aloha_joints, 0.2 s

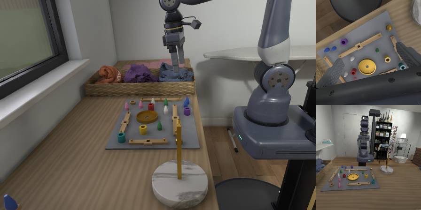R joints 5 12 90 1 86 7, 400 -25 298, -12 3 -99, 20 98 0, 110. Torso joints 479. Camera 422 775 524, 8 -89 -44, -100 -6 -5
[0.085, 0.205, 1.567, 0.015, 1.494, 0.115, 1.00, 0.479]

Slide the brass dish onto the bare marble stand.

[0.140, 0.306, 1.489, 0.039, 1.538, 0.171, 1.00, 0.479]
